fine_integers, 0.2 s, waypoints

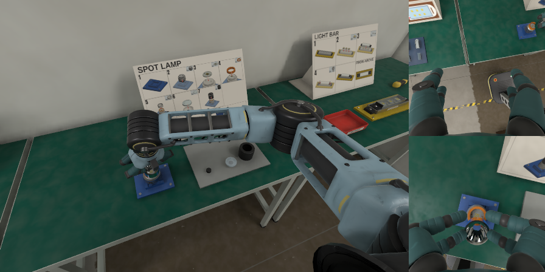R 515 -11 101, 38 8 -92, 21 -98 0, 25, tips 19 -21 108, 19 20 108, -19 23 109, -19 -24 110. L 301 393 321, 40 -12 -91, -23 -97 3, 112, tips 19 66 131, 19 -66 131, -19 -66 131, -19 66 131. Base. Head -23 46. Camera 126 -30 581, 64 -27 -72, -39 -92 0
51543,-1089,10088,-30205,-3142,-6152,2455,1857,-2111,10771,1857,1964,10776,-1857,2348,10936,-1857,-2364,10951,30145,39280,32136,29764,-3323,6431,11170,1856,6612,13103,1857,-6615,13101,-1857,-6615,13101,-1857,6615,13100,0,0,0,-4001,8021

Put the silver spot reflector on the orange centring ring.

52664,-835,9136,-30402,-3174,-5465,2427,1857,-2085,10800,1857,1902,10747,-1857,1988,10776,-1857,-1992,10783,30150,39285,32135,29774,-3327,6428,11170,1856,6612,13103,1857,-6616,13100,-1857,-6616,13100,-1857,6616,13100,0,-17,0,-3995,8021
